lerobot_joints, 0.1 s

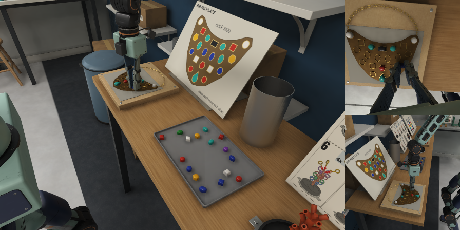R joints -41 45 -9 98 11 37 10, 456 292 48, 0 0 -100, 28 -96 0, 13. Torso joints 400. Base. Camera 163 -380 489, 44 64 -63, 83 -56 2
{"j1.pos": -41.1, "j2.pos": 44.9, "j3.pos": -9.1, "j4.pos": 98.5, "j5.pos": 10.9, "j6.pos": 37.3, "j7.pos": 9.9, "grip.pos": 9, "t1.pos": 400.0, "forward.pos": 0.0, "left.pos": 0.0, "turn_left.pos": 0.0}

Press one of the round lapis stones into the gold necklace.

{"j1.pos": -41.1, "j2.pos": 44.9, "j3.pos": -9.1, "j4.pos": 98.3, "j5.pos": 10.8, "j6.pos": 37.5, "j7.pos": 9.9, "grip.pos": 20, "t1.pos": 400.3, "forward.pos": 0.0, "left.pos": 0.0, "turn_left.pos": 0.0}
